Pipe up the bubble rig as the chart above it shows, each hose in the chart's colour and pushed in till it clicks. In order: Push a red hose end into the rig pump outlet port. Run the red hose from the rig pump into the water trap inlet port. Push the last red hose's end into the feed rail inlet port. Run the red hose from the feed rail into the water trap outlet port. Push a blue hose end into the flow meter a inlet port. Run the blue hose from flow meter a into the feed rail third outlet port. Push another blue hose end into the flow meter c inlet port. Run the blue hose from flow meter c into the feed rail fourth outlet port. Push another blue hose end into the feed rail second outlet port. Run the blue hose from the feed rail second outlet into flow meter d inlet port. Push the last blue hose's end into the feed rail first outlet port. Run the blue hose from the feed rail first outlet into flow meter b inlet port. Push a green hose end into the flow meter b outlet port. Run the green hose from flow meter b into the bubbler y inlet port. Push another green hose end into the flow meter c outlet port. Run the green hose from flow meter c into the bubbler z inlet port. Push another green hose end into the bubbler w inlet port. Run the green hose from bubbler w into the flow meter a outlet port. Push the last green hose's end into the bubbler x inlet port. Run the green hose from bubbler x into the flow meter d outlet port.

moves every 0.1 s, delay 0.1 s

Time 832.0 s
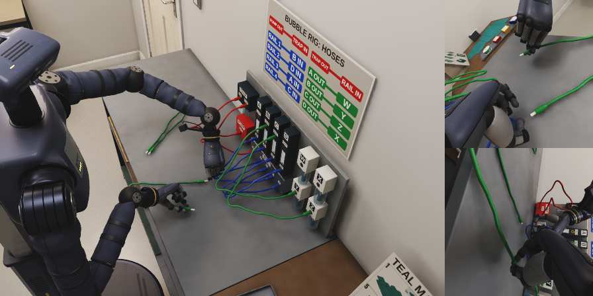C545 R470776450571568484521500598000t515536624i516555625m507545563r490543556l478541551e410758359 L491778489500600500489500599011t517472606i517435607m507457574r490459566l479461560e421706539

L496505500t500498500i500501500
L492510499t501495498i501505498m500500498r500500498l500500498
L488516499t500498499i500502499m500499500r500501500l501500500
L487519499500499500500t501495498i501505498m500500498r500500498l500500498
L491520499t500502501i499498501m500500501r500500502l500500501
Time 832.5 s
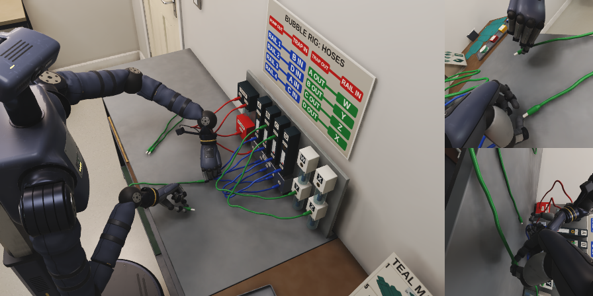C545 R470776450571568484521500598000t515536624i516555625m507545562r490543556l478541551e410758359 L486785488500600500488500599005t517468605i518438606m507457573r490460565l479461558e419709540

L496517499
L499511500r500500502
L500506500i500499501
hold
L500501500
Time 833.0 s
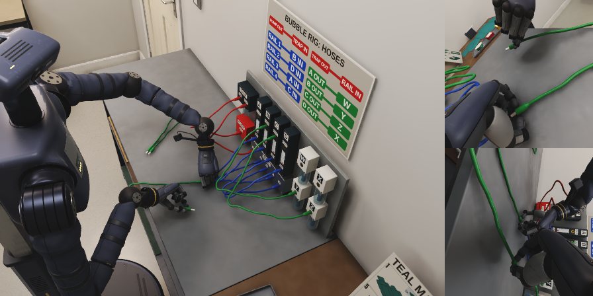C545 R470776450571568484521500598000t515536624i516555625m507545562r490543556l478541551e410758359 L485790488500600500488500599009t517470606i518436607m507457574r490460566l478461559e418712539

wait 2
Lt500495500i500505500
hold
Li500505500
Li500505500
Lt500499500
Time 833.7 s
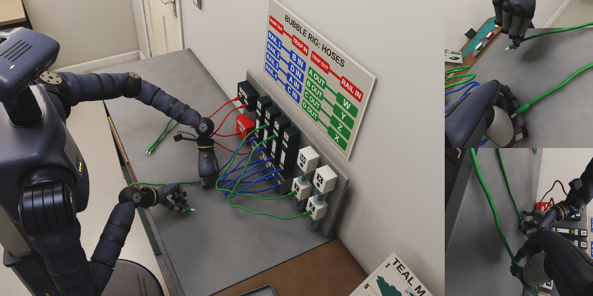C545 R470776450571568484521500598000t515536624i516555625m507545562r490543556l478541551e410757359 L485790488500600500488500599002t517466606i518440607m507457574r490460566l478461559e418712538

Lt500501499i500502499r500500499
Lt501497498i501504498m500500498r500500498l501500498
Lt501494497i501506497m500500497r500500497
Lm500500497r500500497l501500497
Lm500500497r500500497
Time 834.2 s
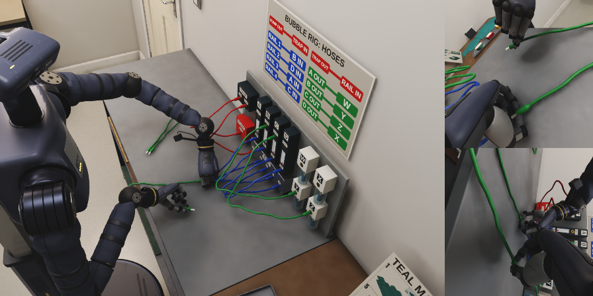C545 R470776450571568484521500598000t515536624i516555625m507545562r490543556l478541551e410758359 L485790488500600500488500599001t518466606i519443607m507457572r490460564l479461558e418712538

Lm500500497r500500497l501500497
Lm500500497r500500497
Lm500500497r500500497l500500498
Lm500500497r500499497l500500498
L500496500e501494502
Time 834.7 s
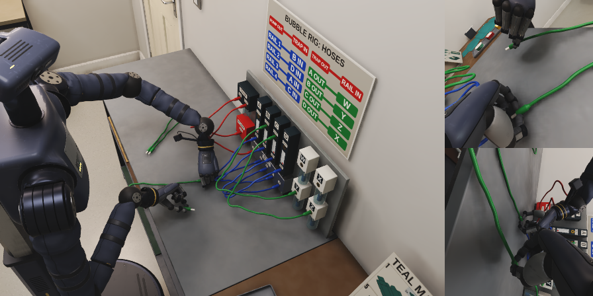C545 R470776450571568484521500598000t515536624i516555625m507545562r490543556l478541551e410758359 L485790488500600500488500599000t518465606i519443607m507457567r490460560l479461554e418712538

L500490500m500500497r500499498l500499498
L500484499
L500482499
L500485500i501506498m500498499r500499499l500499499
hold
